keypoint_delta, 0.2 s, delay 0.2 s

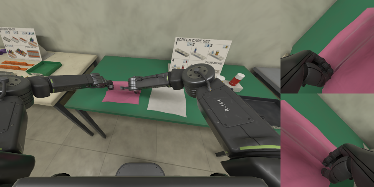R -30 523 469, 0 100 1, 14 -1 99, 1, tips 13 36 102, 20 46 105, 5 52 103, -8 36 47, -18 35 43. L -224 522 497, 0 100 1, -14 1 -99, 0, tips 14 -43 100, 20 -49 106, 5 -48 103, -8 -36 47, -18 -35 43. Base. Head 0 49. Camera 535, 0 75 66, 100 0 0

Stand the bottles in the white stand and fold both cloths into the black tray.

R498499499502499505500499496t501510496i498489496m499497499r500500500l500500500 L500501499498500498498500498t501495498i498513496m500503499r500500500l501501501 B500500500
